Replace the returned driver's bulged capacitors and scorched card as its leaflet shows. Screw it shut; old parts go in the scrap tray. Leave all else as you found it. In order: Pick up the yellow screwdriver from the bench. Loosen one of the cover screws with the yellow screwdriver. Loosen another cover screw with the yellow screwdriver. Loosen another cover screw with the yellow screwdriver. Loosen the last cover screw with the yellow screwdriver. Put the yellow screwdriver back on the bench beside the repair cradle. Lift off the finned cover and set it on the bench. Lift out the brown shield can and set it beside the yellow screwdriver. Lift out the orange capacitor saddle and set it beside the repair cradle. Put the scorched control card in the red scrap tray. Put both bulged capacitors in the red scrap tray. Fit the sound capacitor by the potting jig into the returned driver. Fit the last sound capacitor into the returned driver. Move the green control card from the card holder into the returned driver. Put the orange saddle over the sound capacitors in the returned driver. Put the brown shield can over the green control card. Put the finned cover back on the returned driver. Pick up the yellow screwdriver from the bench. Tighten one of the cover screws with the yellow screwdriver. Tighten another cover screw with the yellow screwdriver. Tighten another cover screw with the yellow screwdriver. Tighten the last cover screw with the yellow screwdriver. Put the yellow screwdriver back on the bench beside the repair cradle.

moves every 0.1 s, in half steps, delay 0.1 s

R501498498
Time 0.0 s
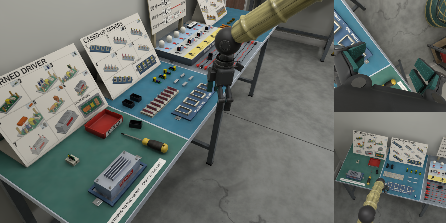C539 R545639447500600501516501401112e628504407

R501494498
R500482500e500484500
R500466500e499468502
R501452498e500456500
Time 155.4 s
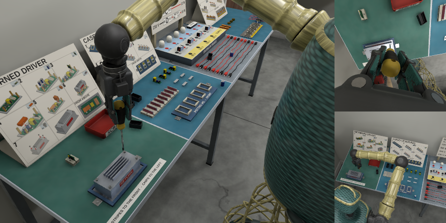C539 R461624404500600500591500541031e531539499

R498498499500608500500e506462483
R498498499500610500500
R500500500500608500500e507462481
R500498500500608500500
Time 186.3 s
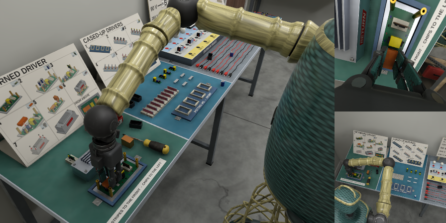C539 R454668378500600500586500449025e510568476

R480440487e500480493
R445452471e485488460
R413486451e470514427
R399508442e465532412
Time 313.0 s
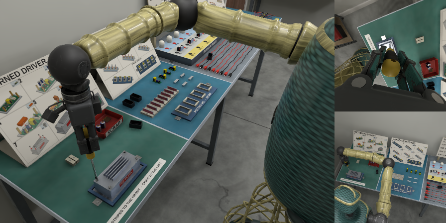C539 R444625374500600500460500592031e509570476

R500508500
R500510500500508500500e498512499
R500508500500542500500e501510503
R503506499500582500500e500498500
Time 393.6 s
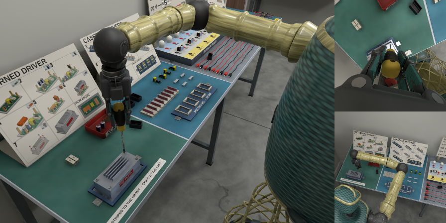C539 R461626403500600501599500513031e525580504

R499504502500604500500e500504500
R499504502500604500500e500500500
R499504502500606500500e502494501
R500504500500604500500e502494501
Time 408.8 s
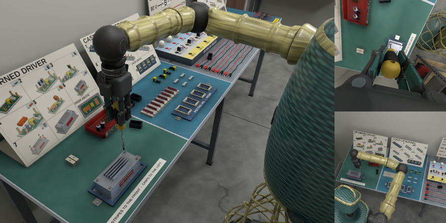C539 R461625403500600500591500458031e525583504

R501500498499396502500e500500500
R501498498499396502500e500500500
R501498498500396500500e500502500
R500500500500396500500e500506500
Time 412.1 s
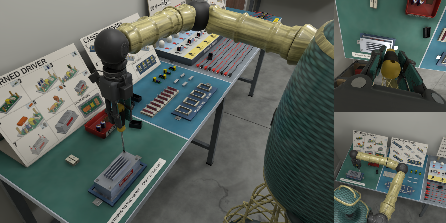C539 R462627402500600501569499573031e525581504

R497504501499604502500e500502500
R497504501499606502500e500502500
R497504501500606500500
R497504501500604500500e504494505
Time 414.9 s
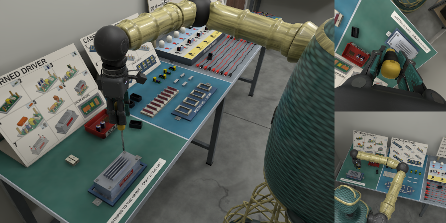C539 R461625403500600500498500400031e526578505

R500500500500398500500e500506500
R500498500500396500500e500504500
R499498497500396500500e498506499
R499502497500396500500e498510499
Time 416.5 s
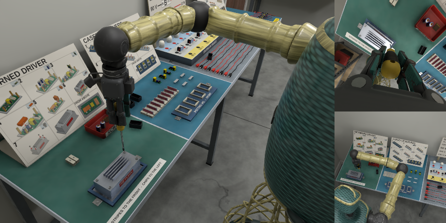C539 R461625403500600500507500600031e525583504

R501498498500414500500
R500498500500454500500
hold
hold
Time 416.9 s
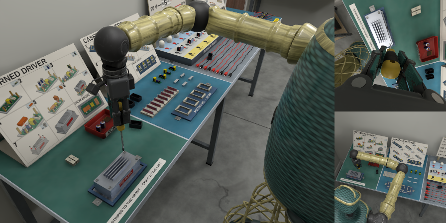C539 R461625403500600501459500591031e525582504

hold
R502502497
R505506496
R504508498
R501510498500508500500e501510503
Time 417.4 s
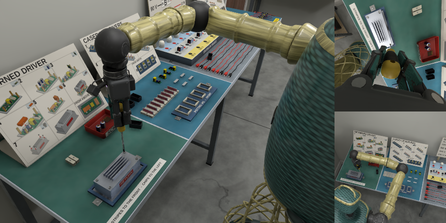C539 R462626402500600500460500591031e525582504

R498506499500542500500e500510500
R498506499500580500500e500504500
R498506499500600500500e500502500
R498506499500604500500e500502500
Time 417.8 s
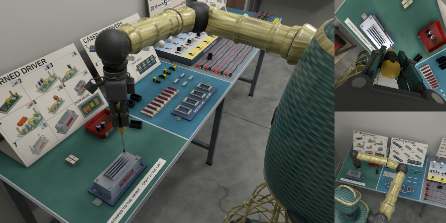C539 R462627402500600500498500600031e525583504

R497506498500606500500e498502499
R496506500500606500500e500502500
R497506501500606500500e501504503
R498506499497604501500e502504504
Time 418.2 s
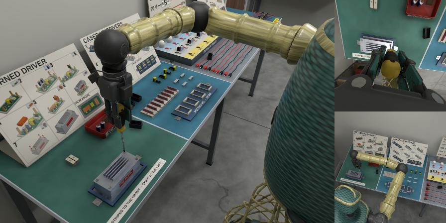C539 R461627402500600501569499573031e525583504

R498506499497604501500e502504504
R499506502500604500500e500502500
R499506502500606500500e500500504
R499506502500606500500e502502504
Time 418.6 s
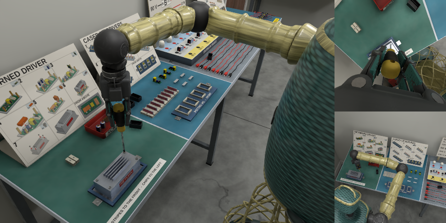C539 R461627403500600500600500504031e525583504

R500506500500604500500e500502500
R500506500500604500500e500500500
R500506500500604500500e502500501
R500506500500604500500e502502504
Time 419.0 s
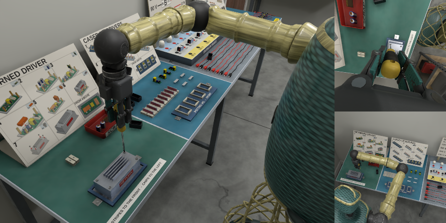C539 R461627403500600500574500433031e525582504

R500506500500606500500
R500506500500606500500e502500504
R500506500500606500500e503504502
R500506500500604500500e500504500
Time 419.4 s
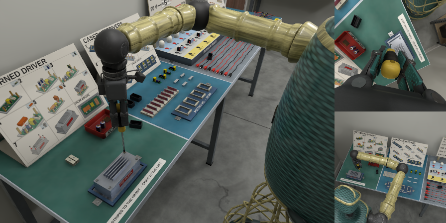C539 R461627403500600501506501400031e526581504

R500506500498604499500e500502500
R500506500500606500500e503498502
R501506498500604500500e504500505
R501504498499606502500e500502500
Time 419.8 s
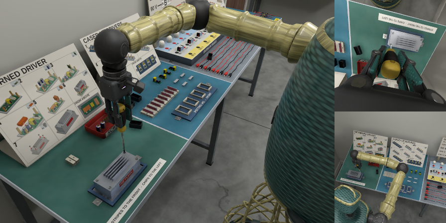C539 R462627403500600500434501425031e526580505

R499504502500602500500e500498500
R500498500500572500500
R501492498499530502500
R500488500499478502500e500498500
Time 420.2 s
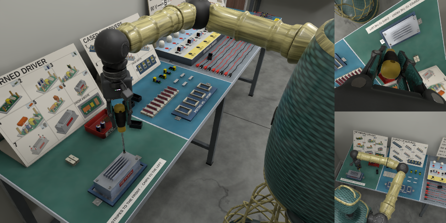C539 R462627403500600500403500475031e526580505

R500492500500428500500e500502500
R498498499500402500500e500502500
R497500501500398500500e500504500
R497498501500398500500e498506499
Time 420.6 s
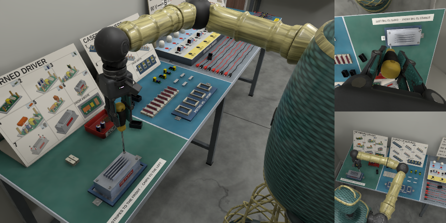C539 R461626403500600500429500430031e526580505

R501500498502396501500e498510499
R499498497501394503500e500500500
R501502498500396500500e500504500
R499498502500396500500e500504500
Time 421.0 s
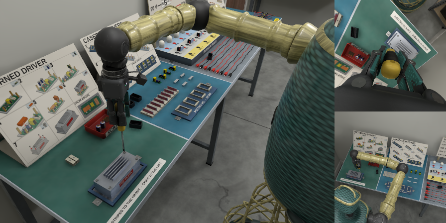C539 R461626403500600500498500400031e526581504

R498498499500398500500e500502500
R499500497500396500500e498504499
R499498497500396500500e499504497
R501500498500398500500e500500500
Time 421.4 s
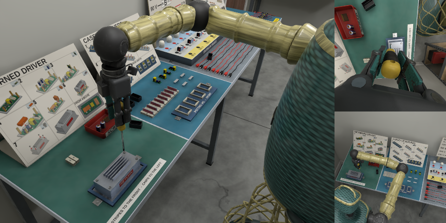C539 R461625403500600500569500427031e526582504

R503504499500396500500e500506500
R500494500499396502500e500500500
R501500498500396500500e498508499
R501500498502398501500e498506499
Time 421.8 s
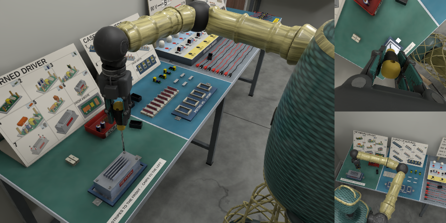C539 R461625403500600500600500495031e526582504

R501502498499396502500e499504502
R501500498499396502500e500502500
R500496500500396500500e498502499
R500498500500398500500e498500499
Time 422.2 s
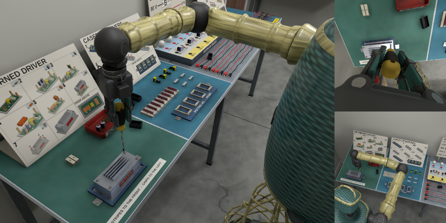C539 R461626403500600500574500567031e526583504

R501500498500396500500e500502500
R501500498500396500500e500502500
R503500499500396500500e500502500
R500500500499396502500e501500503
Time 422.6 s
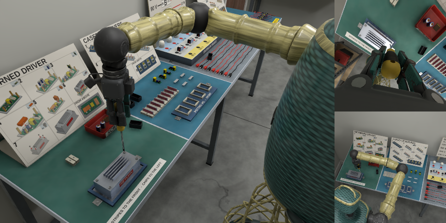C539 R461626403500600500507500600031e525584504

R500500500499416502500e502504501
R500498500500456500500
hold
hold
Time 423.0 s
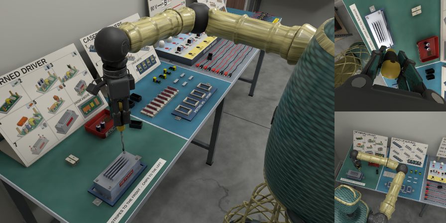C539 R461626403500600500460500591031e525584504

R500500500500500500500
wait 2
R503502499
R503504499
R503508499
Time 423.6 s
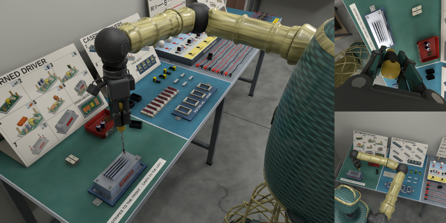C539 R462626403500600500460500591031e526584504

R501510498500506500500
R501508498500542500500e500504500
R498506499500582500500e500504500
R498506499500600500500e500504500
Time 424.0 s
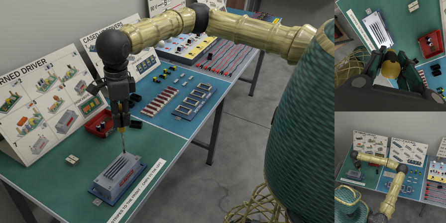C539 R462627402499600500480500598031e526584504

R497506498501604498500e498502499
R498506499501606498500e498504496
R498506499500606500500e500504500
R497506501500600500500e500502500
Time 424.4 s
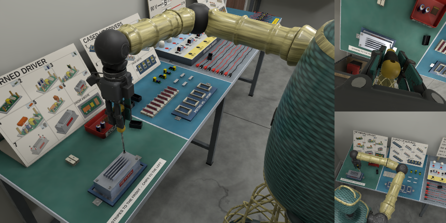C539 R461627402500600501554500584031e525584504

R498506499500584500500
R498506499500570500500e502504501
R498506499499562502500
R498506499499560502500e502504504
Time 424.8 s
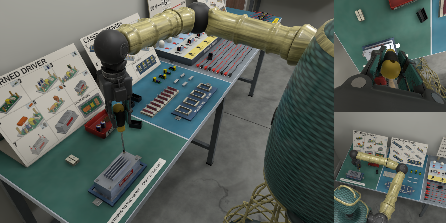C539 R461627402500600501592499540031e525584504

R499506502499562502500e499506502
R500506500500560500500
R500506500500560500500
R500506500500562500500
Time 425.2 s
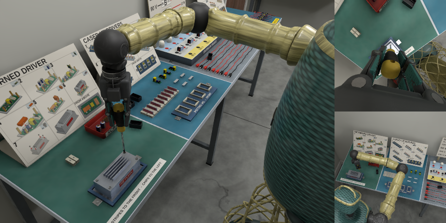C539 R461627403500600501600500497031e525584504

R500506500500562500500
R499506502500558500500
R499506502500544500500e499528502
R500506500500530500500
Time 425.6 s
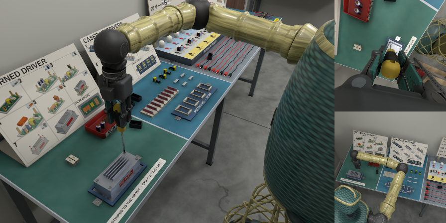C539 R461627403500600500590500457031e526580504

R500506500500524500500
R500506500500522500500e501504503
R500506500500522500500
R500506500500524500500
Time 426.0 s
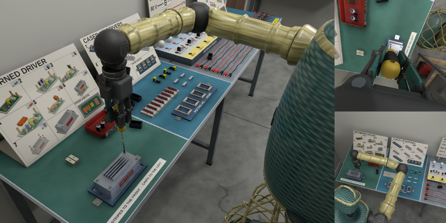C539 R461627403500600500583500444031e526584504

R500500500500496500500e500502500
hold
hold
R500500500
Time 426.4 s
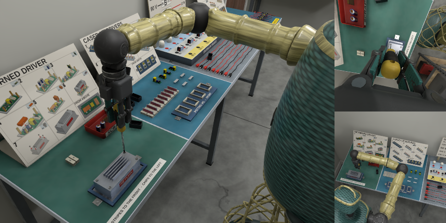C539 R461627403500600500583500444031e526584504

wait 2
R500500500500504500500
hold
R500496500502496501500
R500492500
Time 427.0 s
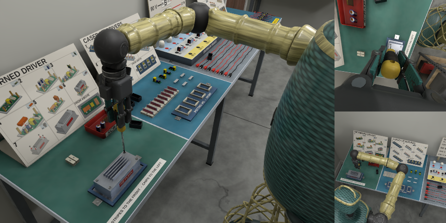C539 R461627403500600500582500442031e526584504

R500490500502508501500
R501490498500516500500
R501488498500506500500
R498484499500490500500e497502501
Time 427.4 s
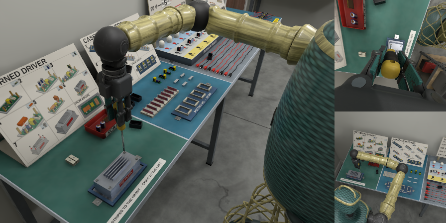C539 R461625403500600500579500439031e526582504

R499476497500472500500e502476501
R500474500500462500500e505450503
R498482511500458500500e509460508
R495492523500458500500e512490515
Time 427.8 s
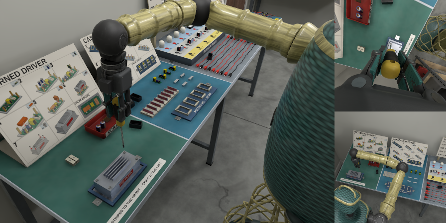C539 R461621403500600501590501457031e526576504

R489500540498458499500
R486500557498458499500
R484500568500458500500e530504535
R482498574502458501500e532508536
